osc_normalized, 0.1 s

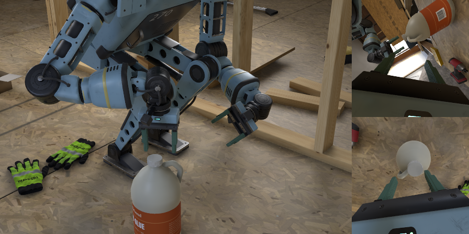R 380 -304 321, -1 0 -100, -83 -55 0, 72. L 413 -43 275, -4 -100 -8, 69 3 -73, 79. Camera 1279 -1221 1081, -60 66 -46, 74 67 -2

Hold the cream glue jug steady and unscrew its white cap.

[-0.003, -0.019, -0.001, 0.003, 0.006, -0.078, -0.31, 0.000, 0.000, 0.000, 0.000, 0.000, 0.000, -0.44]
